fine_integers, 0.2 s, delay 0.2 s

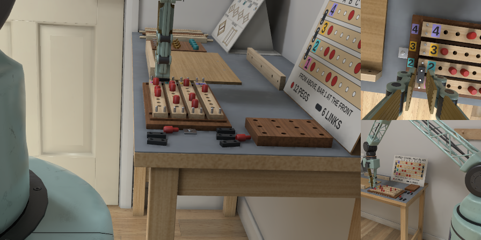R 901 -242 61, 0 0 -100, -100 1 0, 21. Camera -285 -147 327, 94 -12 -32, -10 -99 6
90133,-24159,6122,-22129,22265,-5,2097

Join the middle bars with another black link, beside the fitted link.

84543,-25805,7574,-22549,21872,14,1666
